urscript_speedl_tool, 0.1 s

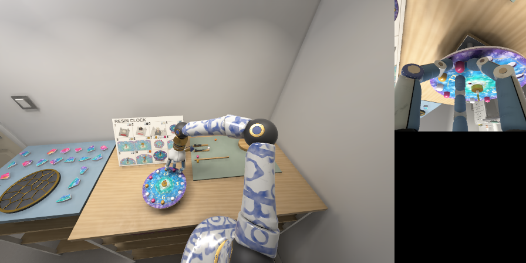R -126 618 424, -23 96 -17, 14 -14 -98, 25, tips 0 -21 146, 17 10 146, -17 10 146. Base. Camera 704, 0 64 77, 100 0 0

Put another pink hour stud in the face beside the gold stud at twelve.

speedl(in_tool([-0.008, -0.009, -0.044, -0.34, 0.62, 0.09]), a=5)
rq_move(238)
set_thumb([0.000, 0.095, -0.032])
set_index([-0.126, -0.066, -0.057])
set_middle([0.100, -0.060, -0.050])
set_base([0.000, 0.000, 0.00])
